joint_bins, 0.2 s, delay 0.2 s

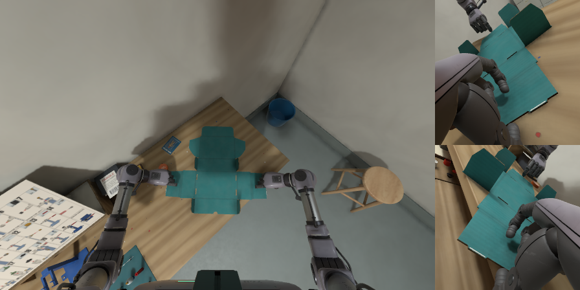R joints -10 21 97 71 -85 -89, 310 -241 5, 1 22 -98, 3 98 22, 28, tips 15 17 109, 24 76 109, 5 44 74, -11 40 66, -27 37 60. L joints -6 22 93 72 -88 -93, 322 255 6, -1 -22 -98, 2 98 -22, 28, tips 16 -17 109, 24 -76 109, 5 -44 74, -11 -40 66, -27 -37 60. Torso joints 684. Base. Head 0 69. Camera 216 0 851, 36 0 -93, 0 -100 0

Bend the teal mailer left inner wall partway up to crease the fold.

128 123 131 123 127 130 73 128 128 128 128 128 128 128 128 128 128 128 128 128 128 128 127 124 131 124 127 130 76 128 128 128 128 128 128 128 128 128 128 128 128 128 128 128 128 128 128 128 128 128
